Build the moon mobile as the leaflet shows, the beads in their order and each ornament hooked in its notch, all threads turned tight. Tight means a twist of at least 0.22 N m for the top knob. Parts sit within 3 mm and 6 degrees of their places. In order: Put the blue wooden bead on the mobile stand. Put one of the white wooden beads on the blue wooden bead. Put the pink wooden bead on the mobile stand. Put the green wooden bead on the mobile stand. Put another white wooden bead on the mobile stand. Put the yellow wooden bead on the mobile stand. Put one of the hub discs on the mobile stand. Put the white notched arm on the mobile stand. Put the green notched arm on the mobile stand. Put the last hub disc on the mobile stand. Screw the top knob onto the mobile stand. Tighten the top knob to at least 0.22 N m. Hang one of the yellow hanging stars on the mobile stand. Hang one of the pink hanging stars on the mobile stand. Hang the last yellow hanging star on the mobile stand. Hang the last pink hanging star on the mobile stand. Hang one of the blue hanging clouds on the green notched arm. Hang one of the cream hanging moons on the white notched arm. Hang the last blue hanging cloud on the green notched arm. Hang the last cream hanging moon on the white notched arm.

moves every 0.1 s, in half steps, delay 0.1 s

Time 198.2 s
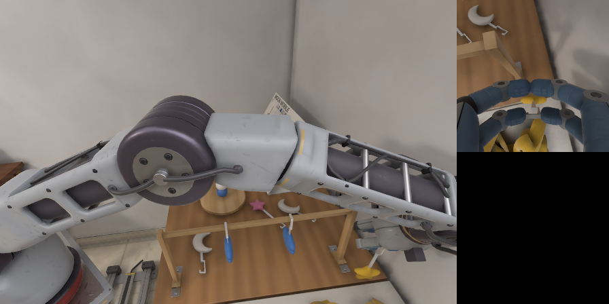C532 R577612339505587550600499490000t519491630i518505630m482516630r482485630e484531316

R452420484491498498500
R441402490487496497500
R435400502483496497500
R432396517479496496500
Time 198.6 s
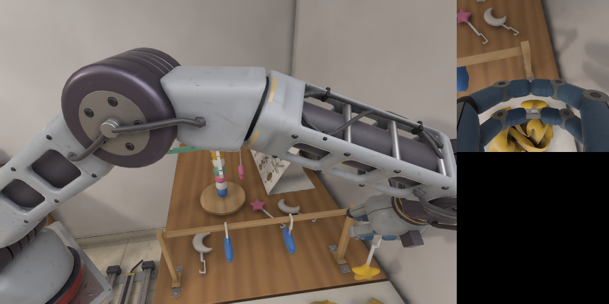C532 R568597336506589545600497492000t519492630i518505630m482515630r482485630e474515316

R430402527476494495500i500497498
R426408538476494493500
R424412547476496493500
R420424556478496494500
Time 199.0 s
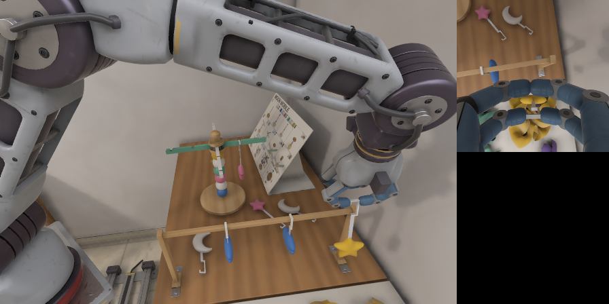C532 R554577340509595530600492496000t519492630i518504630m482515630r482485630e456495323

R418438567480496494500
R418458575487496497500t500501499i500498499
R420476585494496499500
R423500590500494502500
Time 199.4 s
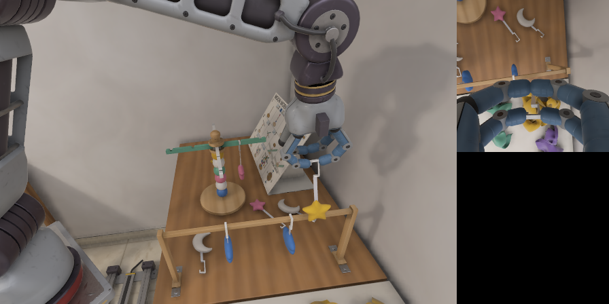C532 R535563355513598517599487500000t519492630i518504630m482515630r482485630e434480332

R428516595507494503500
R434532594512494508500
R439542595516494509500
R440548593518494508500
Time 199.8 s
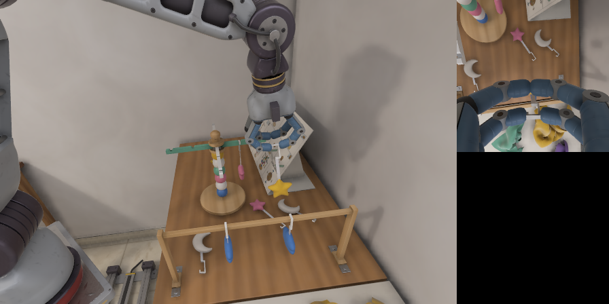C532 R520567375509597523599489504000t519491630i518504630m482515630r482485630e427478337

R440552591521494510500
R439556589521494510500
R438558585521494510500
R434554575521492510500
